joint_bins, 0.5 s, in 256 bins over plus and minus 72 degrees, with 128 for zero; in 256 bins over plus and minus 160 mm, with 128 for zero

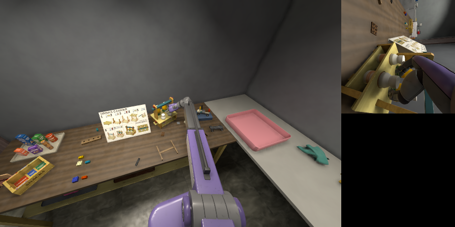R joints 19 82 285 54 -76 -146, 862 -119 137, 65 13 -75, -19 98 1, 48, tips 15 16 122, 24 79 123, 7 79 123, -8 31 78, -18 32 69. Torso joints 691. Base. Camera 36 144 897, 70 -23 -67, -31 -95 0

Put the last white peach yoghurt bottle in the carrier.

134 135 96 127 119 130 188 128 120 128 128 137 128 128 137 128 128 128 128 128 128 128 128 128 128 128
